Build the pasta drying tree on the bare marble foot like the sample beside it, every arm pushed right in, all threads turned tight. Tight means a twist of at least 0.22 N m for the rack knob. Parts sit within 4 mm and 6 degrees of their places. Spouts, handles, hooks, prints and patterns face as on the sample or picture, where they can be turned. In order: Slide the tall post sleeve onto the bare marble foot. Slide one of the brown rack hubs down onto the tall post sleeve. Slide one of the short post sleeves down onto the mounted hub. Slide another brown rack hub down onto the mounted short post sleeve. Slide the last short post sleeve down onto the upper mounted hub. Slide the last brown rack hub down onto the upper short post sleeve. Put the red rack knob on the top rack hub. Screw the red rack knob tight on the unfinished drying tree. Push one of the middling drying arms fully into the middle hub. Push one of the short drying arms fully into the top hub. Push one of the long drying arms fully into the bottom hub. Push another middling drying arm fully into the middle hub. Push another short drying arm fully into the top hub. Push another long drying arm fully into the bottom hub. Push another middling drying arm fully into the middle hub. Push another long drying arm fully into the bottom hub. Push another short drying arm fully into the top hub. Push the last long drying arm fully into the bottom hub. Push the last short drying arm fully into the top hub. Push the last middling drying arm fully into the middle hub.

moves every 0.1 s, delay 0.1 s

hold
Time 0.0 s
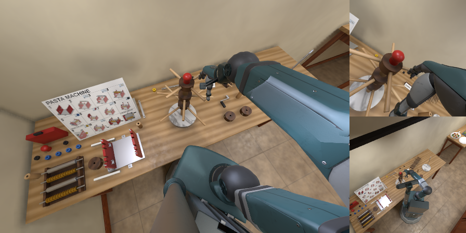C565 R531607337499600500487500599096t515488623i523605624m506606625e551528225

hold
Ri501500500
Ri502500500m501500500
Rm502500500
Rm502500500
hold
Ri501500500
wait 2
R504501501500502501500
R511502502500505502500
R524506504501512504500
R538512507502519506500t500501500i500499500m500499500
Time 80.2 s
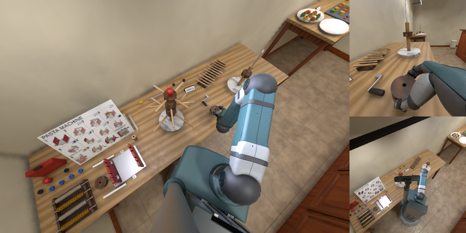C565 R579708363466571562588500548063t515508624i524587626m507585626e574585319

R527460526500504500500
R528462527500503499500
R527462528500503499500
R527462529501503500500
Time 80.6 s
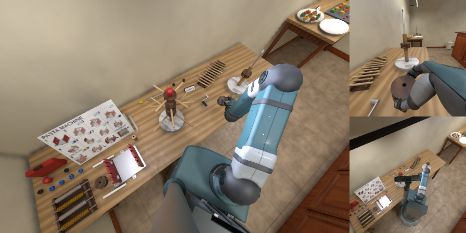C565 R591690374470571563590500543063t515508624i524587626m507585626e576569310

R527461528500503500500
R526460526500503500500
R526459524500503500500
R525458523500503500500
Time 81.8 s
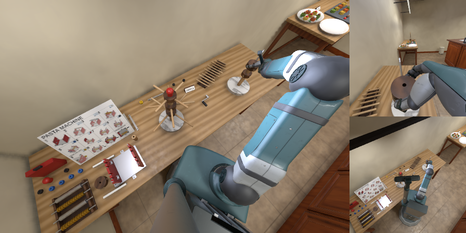C565 R625636406478571567594499533063t515508624i524587626m507585626e577551295

R529468532501502500500
R529473535
R525482535500501500500
R520491532
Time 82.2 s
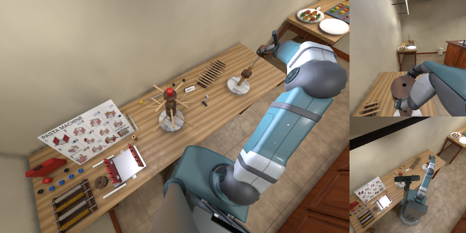C565 R638622420479571567595499531063t515508624i524587626m507585626e581559300

R513498521501501500500
R506503511
hold
hold
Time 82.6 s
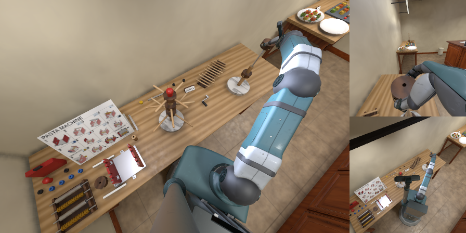C565 R644620429479571567595500530063t515508624i524587626m507585626e585571307

R500500500
hold
hold
hold
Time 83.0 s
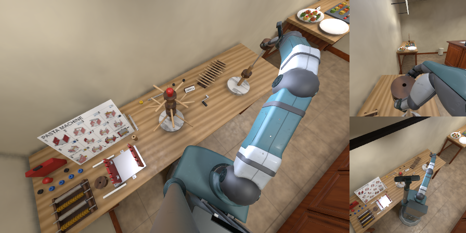C565 R644620430479571568595499530063t515508624i524587626m507585626e586571307

R500505499497498499500
R501510499494497497500
R501508500496497498500
R500504500
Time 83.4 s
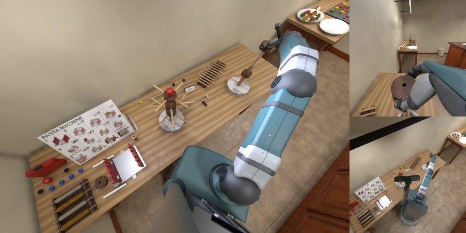C565 R644623429479575563594499533063t515508624i524587626m507585626e586573308

R499502499
R500502499
R500504500
R500505500500500500500
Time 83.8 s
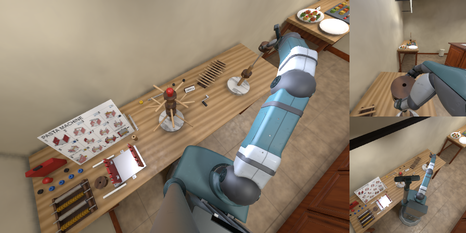C565 R644624429479575563594499533063t515508624i524587626m507585626e586573308

R500505500
R500504500
hold
hold
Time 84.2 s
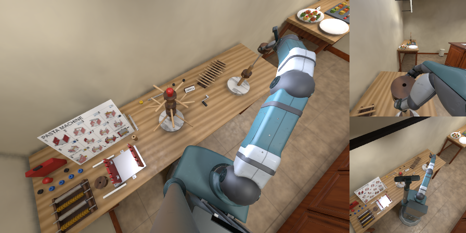C565 R644627429479575563594499534063t515508624i524587626m507585626e586574309

R500500499
hold
Ri500491500m499493499
R500502500
R500504500
R500507500
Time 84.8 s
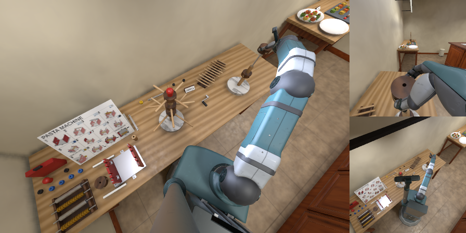C565 R644628429479575563594499534063t515508624i524587626m506585626e586574309

R500511500
R500520500
R500531500
R500539500
